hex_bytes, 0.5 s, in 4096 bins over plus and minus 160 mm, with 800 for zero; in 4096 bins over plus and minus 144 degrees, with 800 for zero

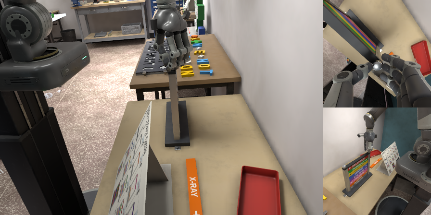R 6 280 831, 0 100 0, 66 0 -76, 24, tips 0 -24 175, 30 20 178, 0 24 179, -30 20 178. Base. Camera 623, -5 48 88, 100 9 0

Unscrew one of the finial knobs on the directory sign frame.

8007FF7FC8038014F2F2380084C7EA8007D87F38007C47E78007D87F3800800800
